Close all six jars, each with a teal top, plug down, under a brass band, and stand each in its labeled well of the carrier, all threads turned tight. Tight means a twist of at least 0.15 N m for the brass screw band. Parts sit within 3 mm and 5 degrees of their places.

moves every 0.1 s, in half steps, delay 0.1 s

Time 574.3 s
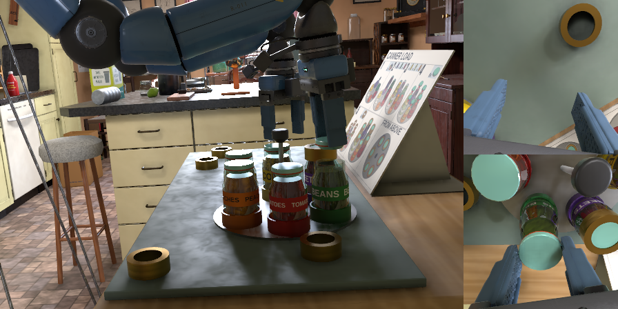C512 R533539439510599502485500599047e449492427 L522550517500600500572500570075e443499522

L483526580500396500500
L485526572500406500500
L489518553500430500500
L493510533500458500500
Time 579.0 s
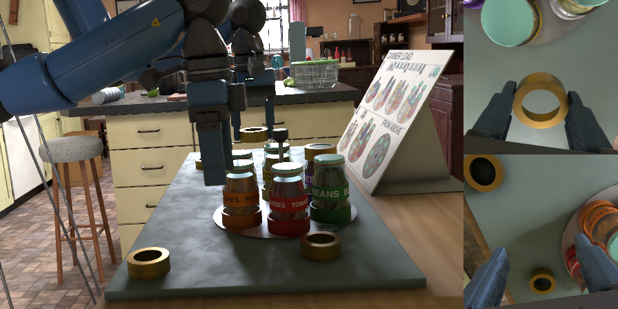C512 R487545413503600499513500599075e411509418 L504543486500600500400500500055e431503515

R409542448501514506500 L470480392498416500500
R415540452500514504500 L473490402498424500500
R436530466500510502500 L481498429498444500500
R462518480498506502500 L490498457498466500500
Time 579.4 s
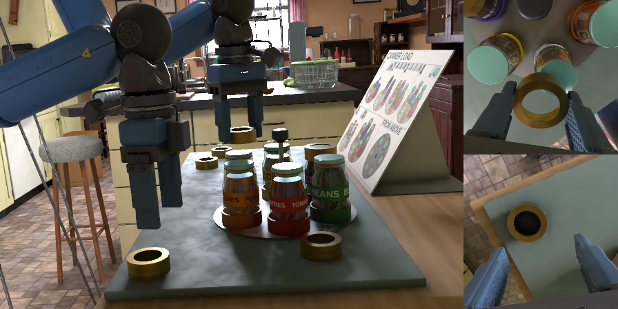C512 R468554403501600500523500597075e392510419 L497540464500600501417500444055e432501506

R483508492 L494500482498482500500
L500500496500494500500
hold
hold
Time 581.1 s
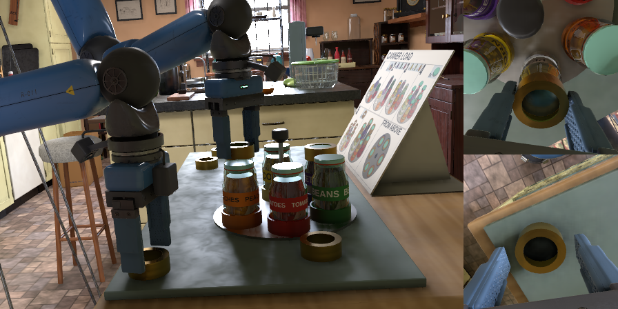C512 R464567401500600501526499597075e387510421 L496546460500600500424500435055e431501504

R500510500 L498506500500556500500
L498506500500582500500
R502500500 L500506500500600500500
L500506500500606500500
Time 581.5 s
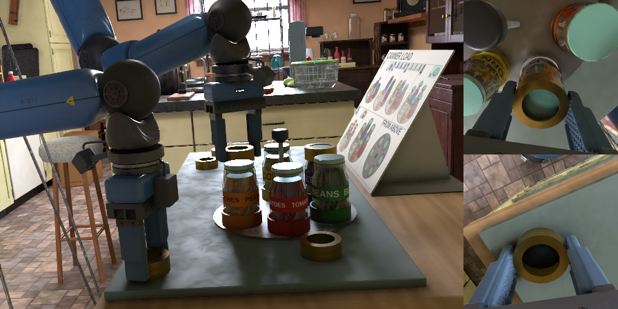C512 R464570401500600501526499597055e387510421 L496547460500600500405500468055e431501505

L500506500500606500500
L500506500500606500500
L500506500500608500500
L500506500500608500500
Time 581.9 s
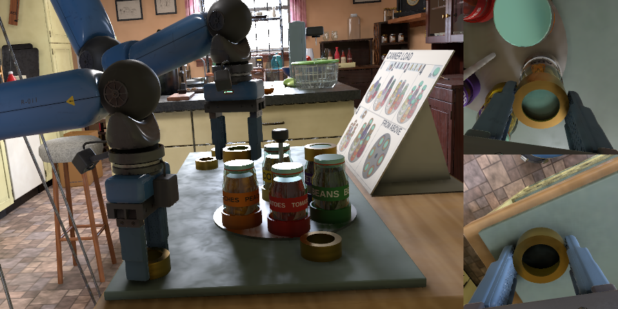C512 R464570401500600501526499597055e387510421 L496547460500600500411500545055e431501505

L500506502500606500500
L498506502500606500500
L498508502500608500500
L500508500500608500500
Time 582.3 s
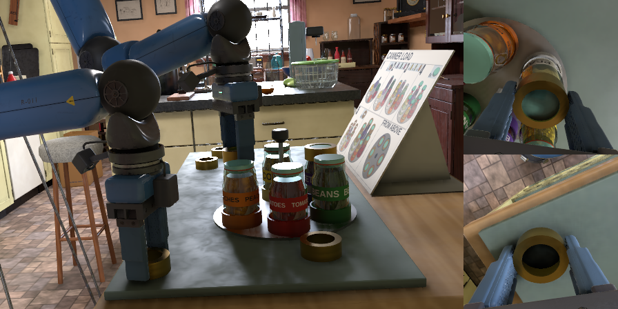C512 R464570401500600501526499597055e387510421 L496548460500600500471500596055e431501505

L500508502500608500500
L498508502500608500500
L500508502500606500500
L500508502500606500500
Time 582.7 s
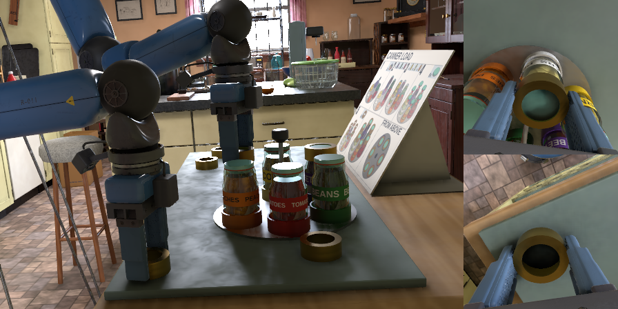C512 R464570401500600501526499597055e387510421 L496548460500600500550500587055e431501505

L500508502500606500500
L500508502500608500500
L500508502500608500500
L500508502500606500500
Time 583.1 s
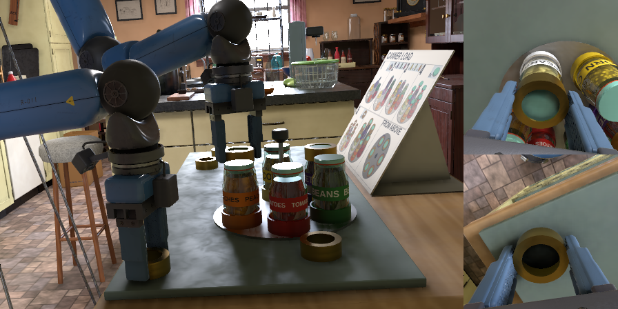C512 R464570401500600501526499597055e387510421 L496548460500600500597500524055e431501505

L500508502500606500500
L500508502500608500500
L500508502500608500500
L500506502500608500500
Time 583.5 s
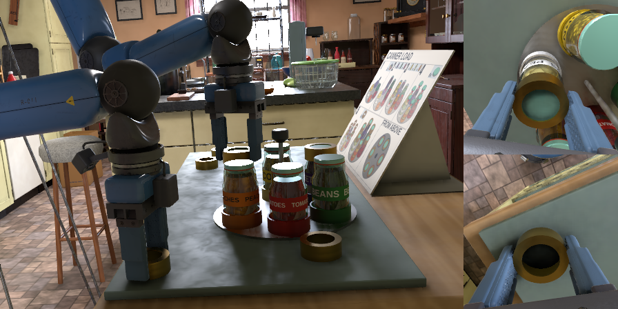C512 R464570401500600501526499597055e387510421 L496548460500600500585500447055e431501505

L500506502500608500500
L500504502500606500500
L500504502500604500513
L500502500500592500500
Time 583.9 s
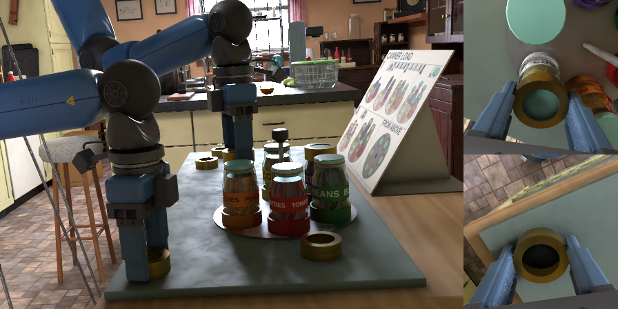C512 R464570401500600501526499597055e387510421 L496548460500600500520500402055e431501505

L500502500500572500500
L500502500500542500500
hold
hold
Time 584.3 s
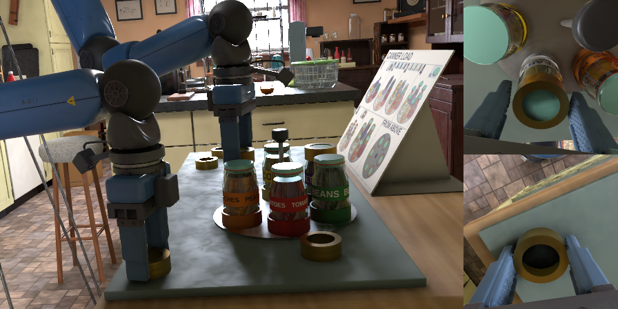C512 R464570401500600501526499597055e387510421 L496548460500600500468500405068e431501505

hold
hold
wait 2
R500488500500488500500 L500490500500472500500
R500474500500472500500 L500480500500438500500
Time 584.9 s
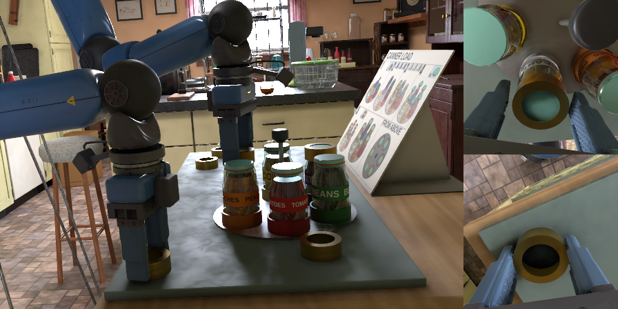C512 R464569401500600501525499597055e387510421 L496548460500600500470500405068e431501505

R502464504500446500500 L500472500500412500500
R509460505500420498500 L498472500500396500470
R513462507500404500500 L498482500500390500500
R513466507500398500500 L500494500500390500500
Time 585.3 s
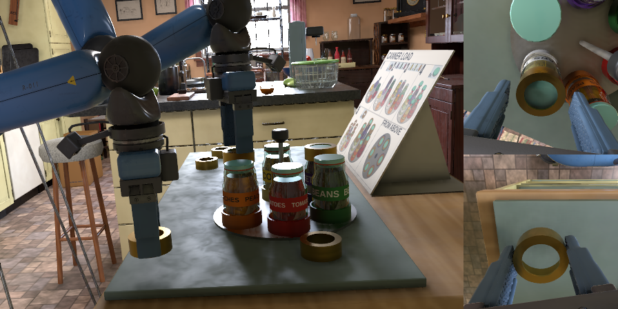C512 R466561402500600501477499597055e388510421 L496543460500600500538500408068e432501504

R515468507500396500500 L500500500500388500500
R515468509500396500500 L500500500500388500500
R515468509500396500500 L500500500500388500500
R515468509500396500500 L500500500500388500500
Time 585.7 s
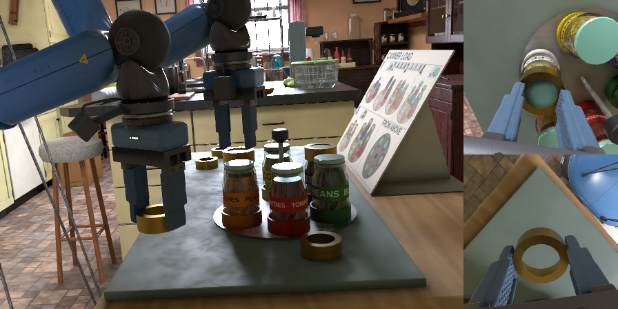C512 R469554403500600500415500552055e391510420 L496542460500600500595500468038e432501504

R513468509500396500500 L500500500500388500500
R513468507500396498500 L500500500500388502500
R515470507500394498500 L500500500500388502500
R515470509500396496500 L498498502500388500500
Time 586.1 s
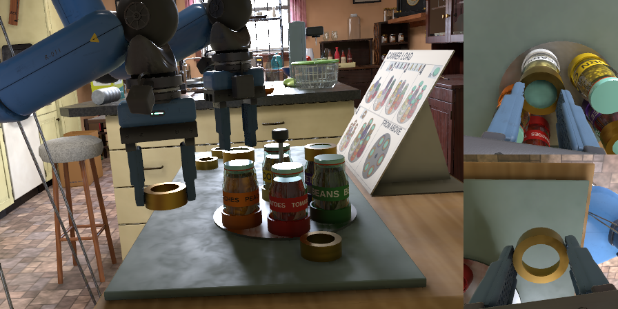C512 R472547405500600500403500475055e395510419 L496543460500600500586500550038e432501504

R517468508497398492500 L498498500500388500500
R517470506495402490500 L500500500500388500500
R513478505495426492500 L500500500500388500500
R506486503497452494500 L500500500500388500500
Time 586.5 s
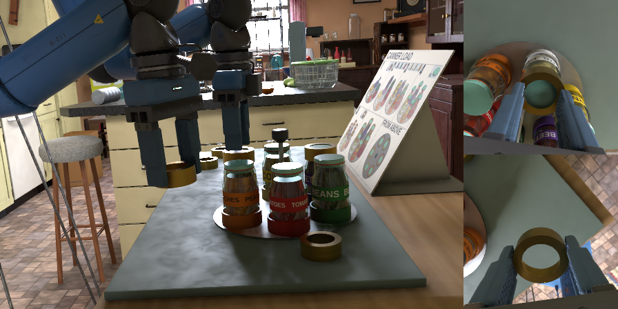C512 R475541406506600499446503416055e398510418 L496542460500600500519500598038e432501504

R502492502498476496500 L500500500500390500500
L500500500500388500500
R500500500 L498502500500388500500
L498504500500392500500
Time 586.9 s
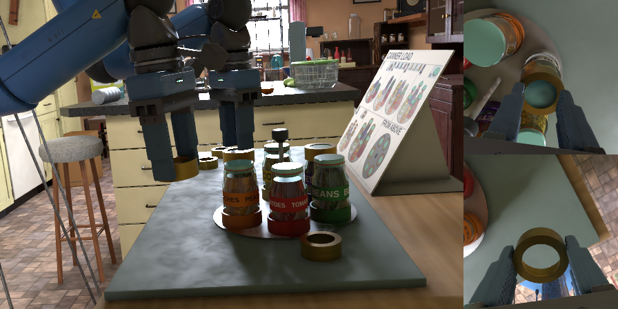C512 R476539407508600499460502408055e398510418 L496543460500600500438500579038e432501504

L500504500500406500500
L500504500500428500500
L500506500500486500500
R500500500500498500500 L500510500500544500500
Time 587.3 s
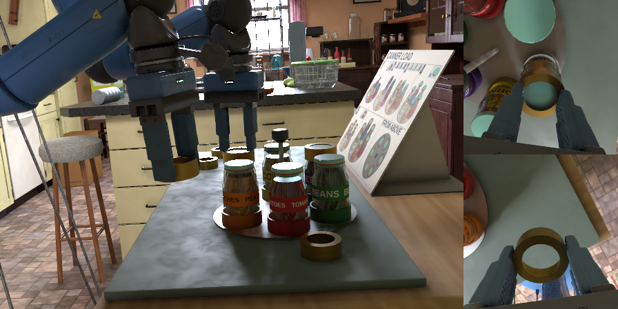C512 R476539407508600499460502409055e398510418 L496544460500600500405500530038e432501504

L500510500500584500500
L500510500500604500500
L500510500500612500500
L500510500500614500500
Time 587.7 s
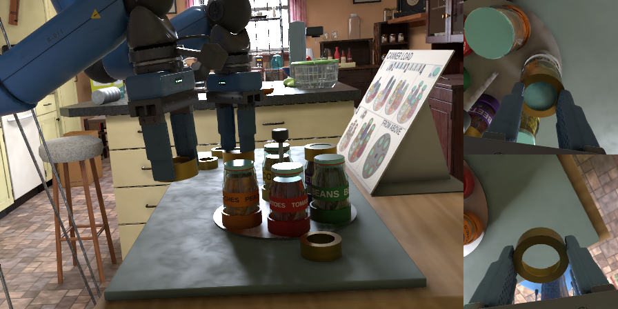C512 R476539407508600499460502408055e398510418 L496544460500600500441500581038e432501504

L500512500500614500500
L500512500500614500500
L500512500500614500500
L500512500500614500500
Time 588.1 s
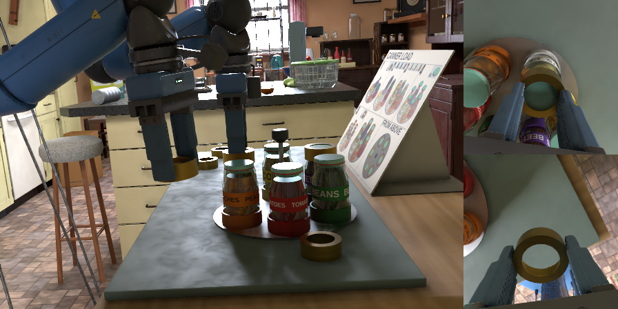C512 R476539407508600499460502408055e398510418 L496544460500600500521500598038e432501504

L500512500500614500500
L500512500500614500500
L500514500500614500500
L500516500500614500500
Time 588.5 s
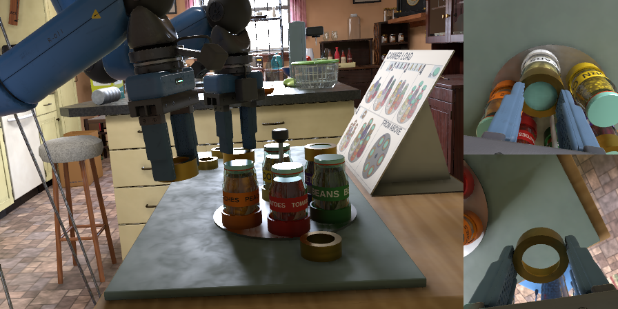C512 R476539407508600499460502408055e398510418 L496544460500600500587500549038e432501504

L498520500500614500500
L498524500500614500500
L500530500500614500500
L500534500500614500500
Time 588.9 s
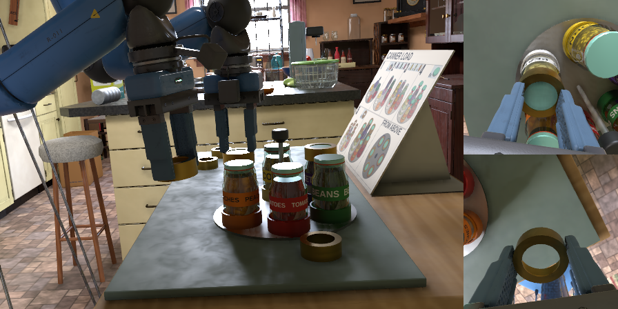C512 R476539407508600499460502408055e398510418 L496544460500600500594500467038e432501504

L498538502500614500500
L498540502500612500500
L500540502500602502500
L498540502500592502500
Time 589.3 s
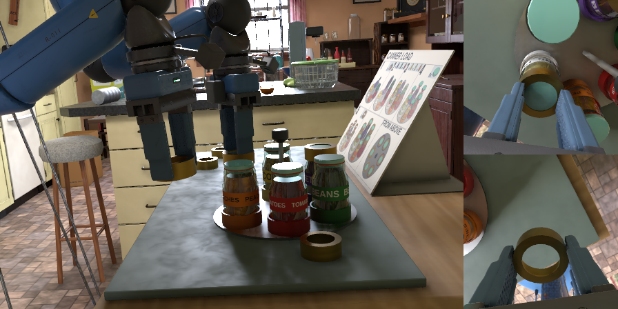C512 R475539407508600499460502408055e398510418 L496544460501600500539500408038e432501504

L498540502500582502500
L498540502500572502500
L498540502500560502500
L498540502500548502500
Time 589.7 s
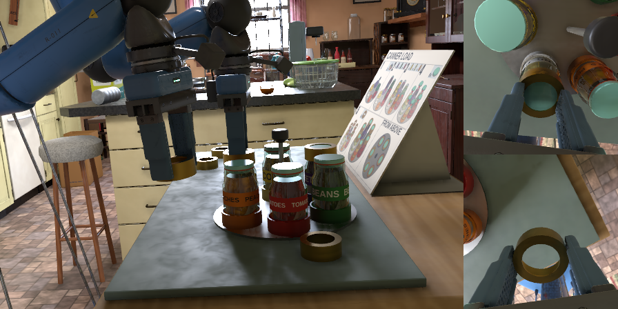C512 R475539407508600499460502408055e398510418 L496544460501600500484500401038e432501504

L498540502500530502500
hold
hold
hold
